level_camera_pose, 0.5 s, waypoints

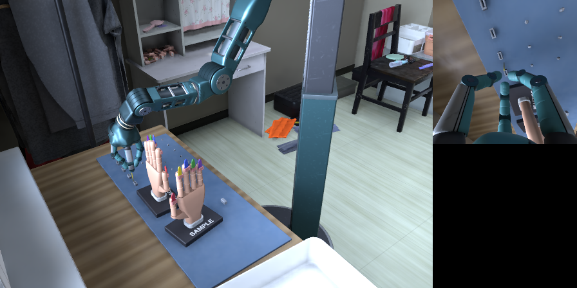R -304 708 1012, 1 100 0, 98 -1 -20, 14, tips 0 -15 153, 14 8 152, -13 7 152. Base. Camera 783, -2 53 85, 100 4 0
R424677503501600500598499480014t500500500i500500500m500500500 B500500500

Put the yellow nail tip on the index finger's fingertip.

R424686503500600500597500475014i501500500m500500499
